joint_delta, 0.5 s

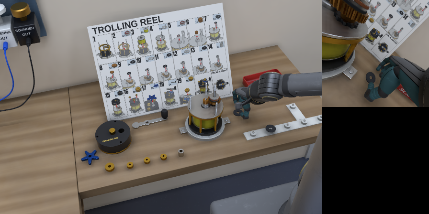R joints 68 75 67 116 -123 38 70, 515 -30 829, 0 8 -100, 100 -1 0, 25, tips 13 13 90, 13 65 91, 5 37 62. Torso joints 578. Base. Camera -220 350 1658, 70 -13 -70, -23 -97 -6

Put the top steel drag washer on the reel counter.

R527389655545652651591501t500500500i500500500m500500500 B500500500
